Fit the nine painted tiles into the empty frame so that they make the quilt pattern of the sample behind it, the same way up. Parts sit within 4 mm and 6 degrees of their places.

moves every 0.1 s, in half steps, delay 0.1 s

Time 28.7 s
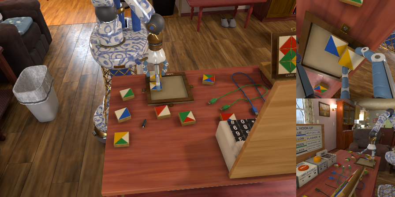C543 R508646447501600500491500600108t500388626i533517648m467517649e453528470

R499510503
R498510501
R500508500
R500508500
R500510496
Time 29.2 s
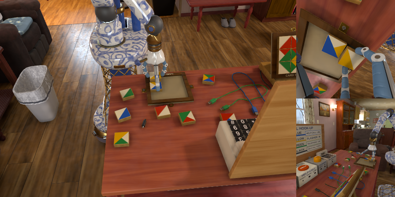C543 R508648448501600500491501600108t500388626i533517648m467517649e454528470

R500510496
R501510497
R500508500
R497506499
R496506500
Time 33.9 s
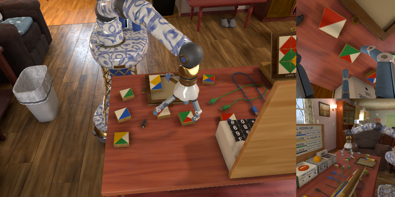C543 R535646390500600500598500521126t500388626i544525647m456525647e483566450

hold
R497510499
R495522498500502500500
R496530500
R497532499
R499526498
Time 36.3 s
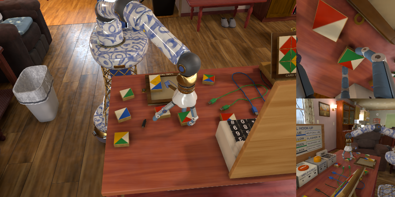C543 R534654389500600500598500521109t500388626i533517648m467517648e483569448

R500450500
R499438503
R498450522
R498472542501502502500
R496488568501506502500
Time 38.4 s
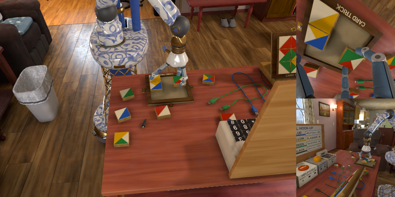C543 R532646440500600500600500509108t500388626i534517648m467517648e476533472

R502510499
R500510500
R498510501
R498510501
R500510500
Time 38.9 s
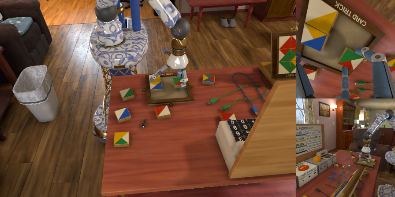C543 R532649439500600500600500509108t500388626i534517648m467517648e477535471

R500510500
R500508500
R501508502
R503506501
R503506501
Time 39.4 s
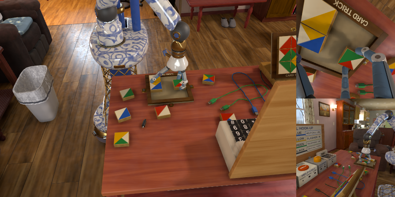C543 R532651440500600500600500509108t500388626i534517648m467517648e478536470

R502506499
hold
hold
hold
Ri509505501m491505501
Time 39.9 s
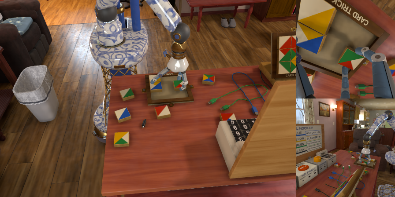C543 R532652439500600500600500509108t500388626i534517648m467517648e479537470

Ri510506501m490506501
Ri510506501m490506501
Ri507505499m493505499
R500500500i503503498m497503498
hold
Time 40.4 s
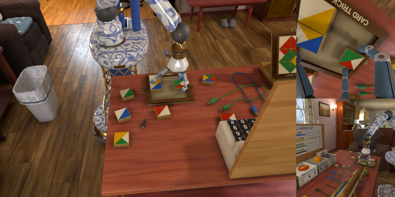C543 R532652439500600500600500509125t500388626i544523649m456524649e479537470

Ri500501499
Rm500501499
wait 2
R500488500
R499474498500498500500
R497456490500490500500
R493446479500478500500
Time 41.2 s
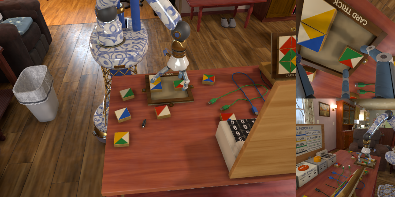C543 R533649439500600500600500509126t500388626i544525647m456525647e478535470

R484460458500454500500
R476482440500432500500
R472494424501418502500
R469498419500412500500e463536445
R469502419502410499500
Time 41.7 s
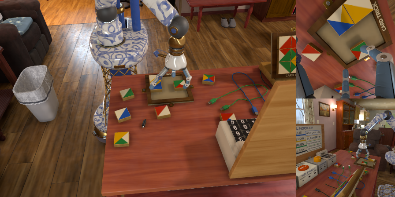C543 R528641426499600500584500554126t500388626i544525647m456525647e470536465

R469502417502410499500
R471504418499410498500
R470510420499410498500
R473518428500420500500
R477522437500432500500
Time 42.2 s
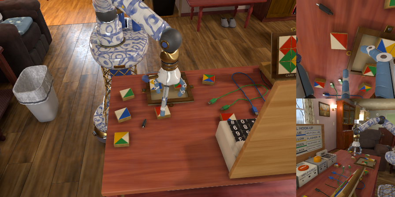C543 R520642404500600501515499599126t500388626i544525647m456525647e461549451

R485518460497454499500
R492512481497476499500
R497504495
R501502497
hold
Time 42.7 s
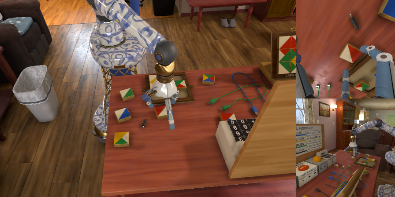C543 R516646395500600500478500598126t500388626i544525647m456525647e460557446

hold
R500510500
R500522500
R500530500
R500530500500498500500
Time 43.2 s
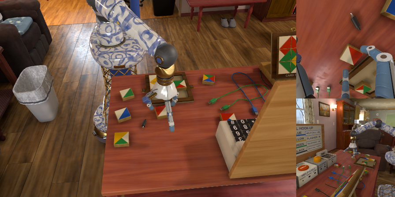C543 R516649394500600500479500598126t500388626i544525647m456525647e460558446

R500524500
R500516500
R498508501
hold
R500500500
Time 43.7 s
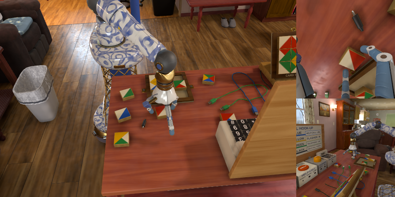C543 R516654394500600500478500597126t500388626i544525647m456525647e460560444

hold
Ri492496499m508495500
Ri491496500m508496501
Ri492496500m507496501
Ri493496501m507496501
Ri493496500m507496500
Ri493496500m508496500
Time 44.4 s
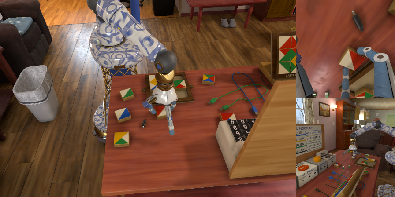C543 R516654394500600500478500598114t500388626i536521647m464521648e460560444

Ri492496499m509495499
hold
Ri492498499m508497498
Rm508499499
Rm508500499
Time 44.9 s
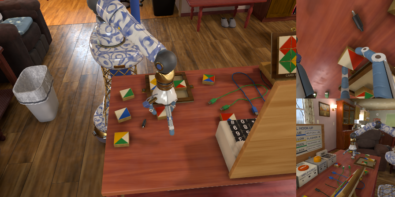C543 R516654394500600500478500598108t500388626i534517648m467516648e460560444

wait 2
R500488500
R500472500
R500450500
R504436503
R510450515500502500500
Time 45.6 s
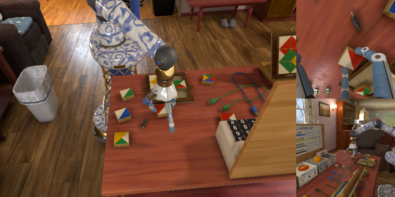C543 R516648394500600500478500597108t500388626i534517648m467517648e460558446

R522472529500506500500
R539488547500508500500
R553498564502508499500
R558504573502510499500
R558508573501510502500
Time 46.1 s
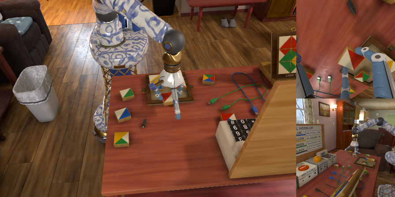C543 R524641404500600500483500598108t500388626i534517648m467517648e463551450

R554514566500510500500
R547520557500508500500
R527516538500506500500
R515510519
hold
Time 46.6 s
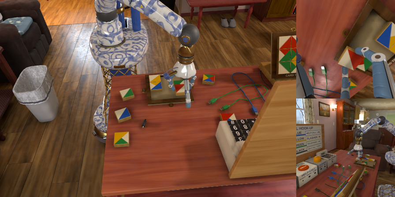C543 R537645420499600500491500600108t500388626i534517648m467517648e472549454

R501500502502500499500
hold
R500500500
hold
hold
hold
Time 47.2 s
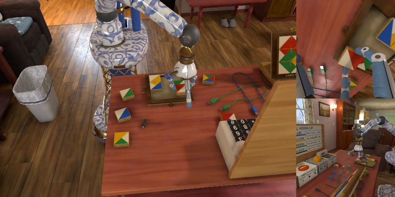C543 R538646421500600500491500600108t500388626i534517648m467517648e472549454

R499502503501502502500
R499506503
R501508502
R500510500
R500510500
R499508503
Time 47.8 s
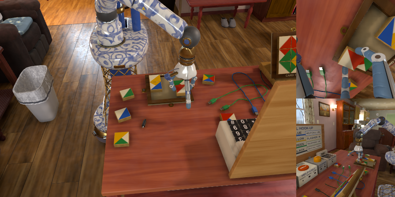C543 R538648421499600501492499600108t500388626i534517648m467517648e473550454

R498508505
R498508505
R499508503
R500508500
R502508499
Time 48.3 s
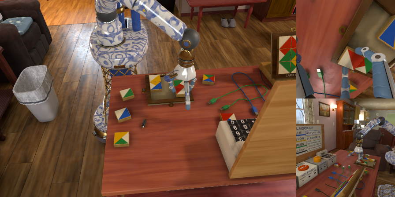C543 R538650422499600501492499600108t500388626i534517648m467517648e473551454

R504506500
R504504500
hold
hold
Ri506504500m495503500
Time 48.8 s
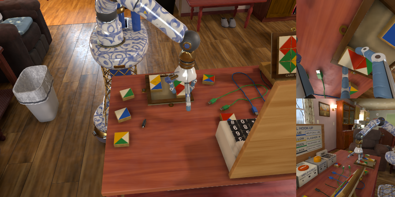C543 R538652422499600501492499600109t500388626i534517648m467518648e474552453

Ri510506501m490506501
Ri510506501m490506501
Ri509506500m491505500
Ri504503499m495504499
Ri501502498m497502498
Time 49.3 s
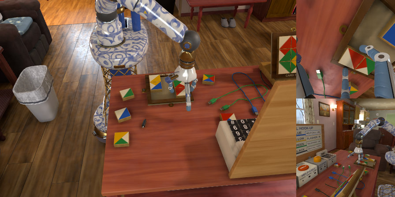C543 R538652422499600501492499600123t500388626i544523649m458523649e474552453

Ri499501498m500501498
hold
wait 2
R500488500
R497474499
R485456501500508500500
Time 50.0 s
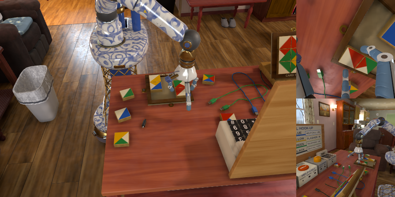C543 R538650422499600501492499600126t500388626i544525647m456525647e474551453

R467448502500518500500
R437460505499534498500
R405482506499550498500
R386494507500560500500
R377498508501564502500
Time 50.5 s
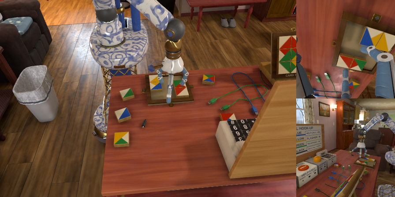C543 R522641423501600500522500597126t500388626i544525647m456525647e463540459

R375498509501566502500
R372498508501568502500
R372504508501568502500
R377510508501566502500
R388516508501560502500
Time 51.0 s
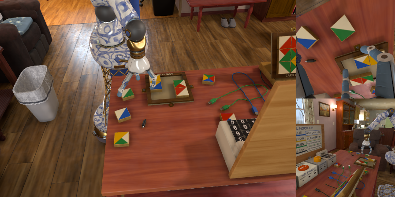C543 R488642425500600499575500566126t500388626i544525647m456525647e449527471

R406520508501550502500
R438516504501532502500
R469510501501516502500
R488504500
hold
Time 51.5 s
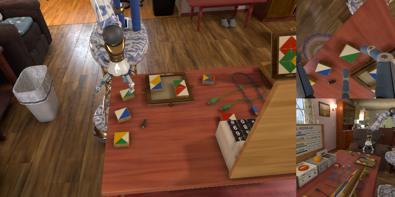C543 R470646426500600500593500538126t500388626i544525647m456525647e443524475

R500500500500500500500
hold
R500502500
R500512500
R501522497
R500530496
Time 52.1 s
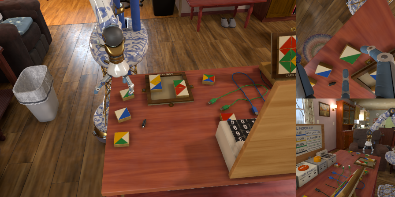C543 R470648426500600500593500537126t500388626i544525647m456525647e443525475

R499532498
R500528500
R500518500
R500508500
hold
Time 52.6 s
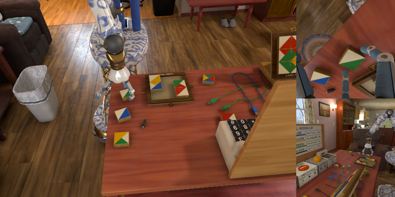C543 R470654426500600500593500538126t500388626i544525647m456525647e444528469

hold
Ri492496500m509495500
Ri492496501m508496501
hold
Ri493496500m507496500
Ri493496500m508496500
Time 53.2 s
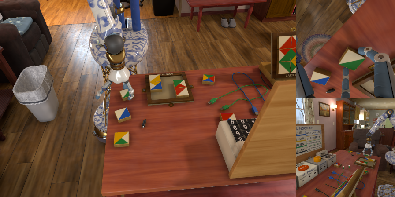C543 R470654426500600500593500538115t500388626i537521647m464521648e444528469

Ri493496500m508495500
Ri493496500m508496500
Ri492497500m509496499
Ri492498499
Rm508498498
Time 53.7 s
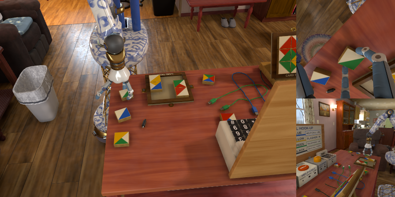C543 R470654426500600500593500538109t500388626i534518648m468517648e444528469

hold
hold
R500488500
R500472500
R500450500
R504438503500504500500
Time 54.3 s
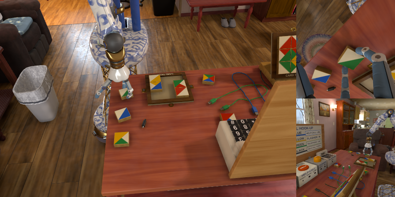C543 R470652426500600500593500537108t500388626i534518648m468516648e443527471

R516450509500514500500
R536470519500528500500
R562488530502550499500
R581496540502566499500
R590500544500574500500
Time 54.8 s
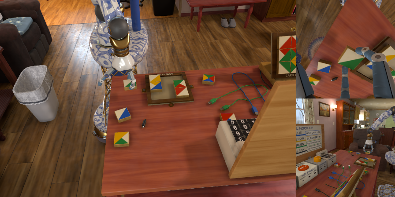C543 R478641430500600500599500516108t500388626i534518648m468516648e447522480

R594500547500578500500
R595500549500580500500
R595500549500580500500
R594500547500580500500
R594500547500580500500
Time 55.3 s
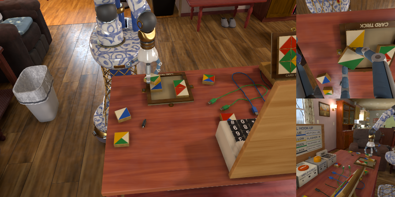C543 R503641443499600499585500447108t500388626i534518648m468516648e462522484

R595504549499580498500
R592508548499578498500
R583514544499570498500
R569520535501560497500
R546518523501540497500
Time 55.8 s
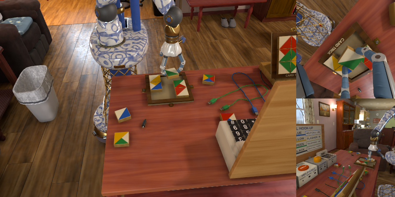C543 R528643455499600500529500404108t500388626i534518648m468516648e478525487

R525510512500520500500
R507504505500508500500
hold
hold
hold
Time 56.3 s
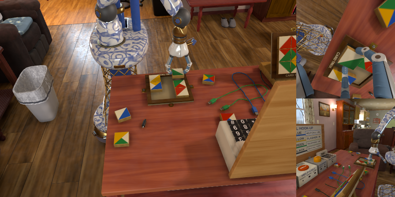C543 R534646459500600500509500400108t500388626i534518648m468516648e483527488

hold
R499500498498498496500
R496504497497496495500
R497506499
R500508500
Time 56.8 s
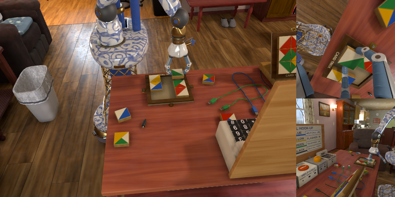C543 R534646458502600499511499401108t500388626i534518648m468516648e483527488

R500510500
R500510500
R499510498
R500510496
R500508496
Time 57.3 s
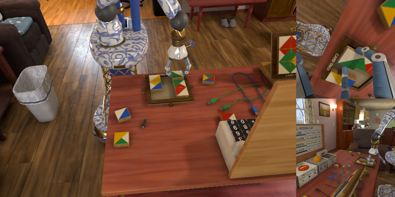C543 R534649458502600499511499401108t500388626i534518648m468516648e484528487

R501508497
R500508500
R501508502
R504506503
R504504503
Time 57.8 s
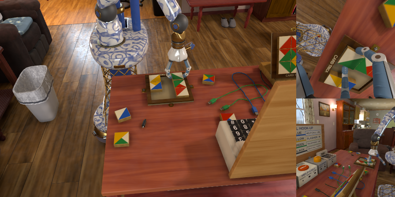C543 R534651458502600499511499401108t500388626i534518648m468516648e485529486

hold
hold
Ri508505500m492505500
Ri510506501m490506501
Ri510506501m490506501
Ri508505500m491505500
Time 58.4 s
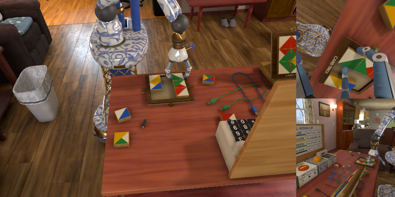C543 R535652458502600499511499401115t500388626i538521648m463519648e486530486

Ri503503498m495504498
Rm498503498
Ri499501499
Ri499500499m501501499
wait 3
R500488500
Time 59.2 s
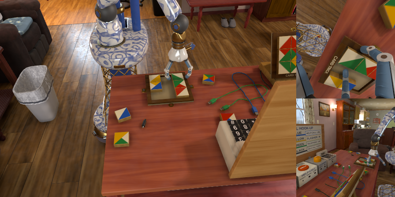C543 R535652458502600499511499401126t500388626i544525647m456525647e486530486

R499474498
R490456490501506502500
R478446476501514502500
R454460452502528504500
R435482431502542504500
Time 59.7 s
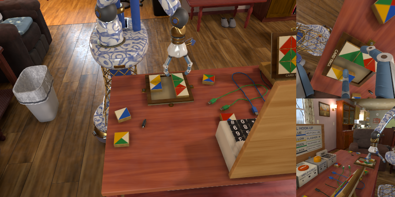C543 R532643456501600499506499400126t500388626i544525647m456525646e481526488

R423496417501550502500e469500472
R415500410500554500500e469502469
R412500409500556500500e474504469
R412500409498556501500
R411500407498556501500
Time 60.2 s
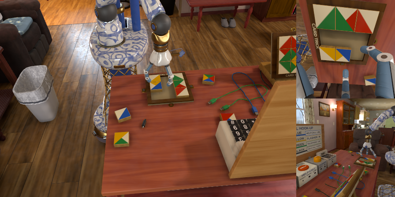C543 R512641434501600500461501408126t500388626i544525647m456525646e473526481

R411500407498556501500
R412504409500556500500
R414510413500554500500
R422518419498550501500
R435522431499542503500
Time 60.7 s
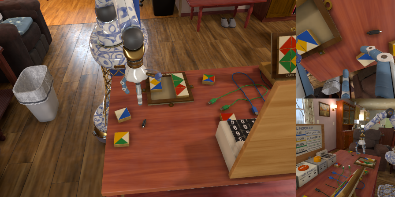C543 R488642409501600501420501440126t500388626i544525647m456525646e468531470

R457518455498526501500
R479510477498514501500
R492502493
hold
R500500500
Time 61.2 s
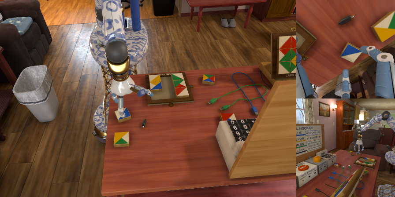C543 R478646398500600501408500460126t500388626i544525647m456525646e466537463

hold
R501502502
R500512500
R502522499
R502530499
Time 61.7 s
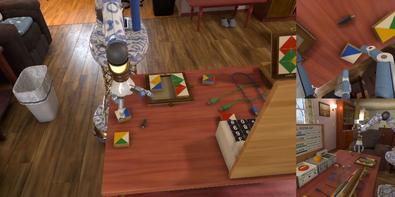C543 R478648398500600500409500460126t500388626i544525647m456525646e466537463

R502530499
R500526500
R500518500
hold
hold
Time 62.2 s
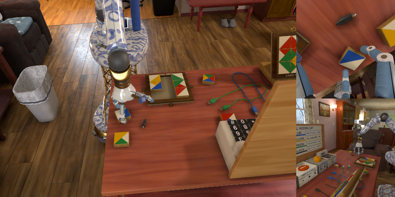C543 R478654398500600500409500460126t500388626i544525647m456525646e467540460

R500500500
hold
Ri491495500m508495500
Ri492496501m507496501
Ri493496501m507496501
Ri493496501m507496501
Ri493496500m507496500
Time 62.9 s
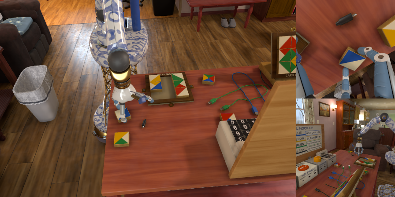C543 R478655398500600500409500460116t500388626i537521647m463522647e467541460

Ri492495500m507496500
Ri491495499m508496499
Rm509497499
Ri492498498
hold
